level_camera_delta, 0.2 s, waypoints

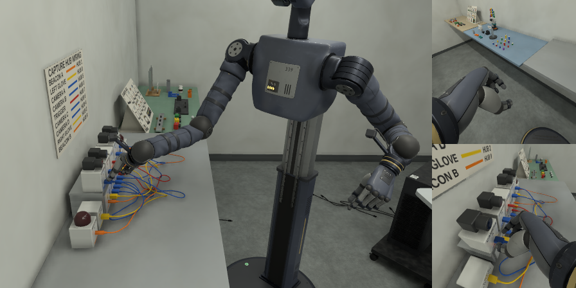R -352 620 1102, -61 79 -5, -7 0 100, 13, tips 15 27 124, 15 67 126, 6 43 72, -9 39 64, -21 38 58. L 422 535 851, -49 85 19, 36 0 93, 17, tips 15 -24 124, 15 -69 126, 6 -43 74, -9 -40 66, -21 -39 60. Base. Camera 776, 2 40 92, 100 -5 0

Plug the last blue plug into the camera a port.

R522477502500500500499t500500500i500500500m500501501r500501501l500500501 L500500500500500500501t500500500i500500500m500500500r500500500l500500499 B500500500
